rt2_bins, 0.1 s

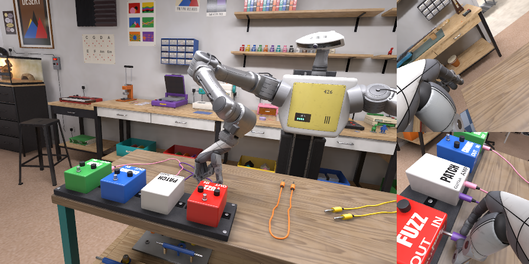R 680 -338 40, 34 22 -92, -1 -97 -23, 0, tips 18 40 123, 19 62 124, 7 49 67, -11 47 60. L 559 377 287, 0 0 -100, -100 0 0, 104, tips 9 10 133, 25 -112 135, 6 -113 135, -11 -113 131. Base. Camera 1285 -189 382, -92 -30 -26, -32 95 5

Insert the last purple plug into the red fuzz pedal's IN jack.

0 131 128 128 128 128 128 255 128 130 127 128 126 126 128 128 128 128 128 128 128 128 128 128 128 128 0 128 128 128 128 128 128 128 128 128 128 128 128 128 128 128
